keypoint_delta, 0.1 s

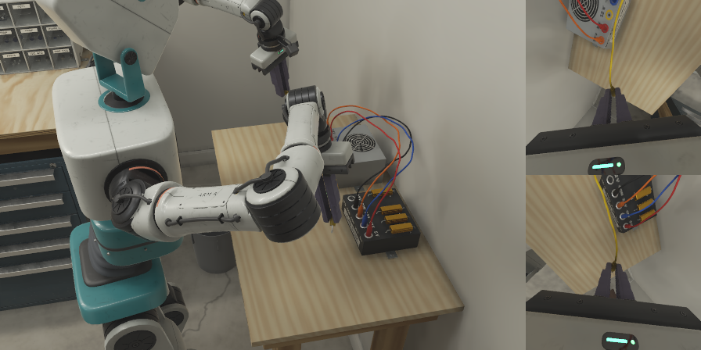R 135 772 776, 24 96 -16, 88 -29 -38, 11. L 46 760 1258, 17 96 24, -69 29 -66, 10. Base. Camera 954, -1 65 76, 100 1 0

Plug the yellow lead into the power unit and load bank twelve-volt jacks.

R528494506526496520504502523 L526492511531497490513502480 B500500500
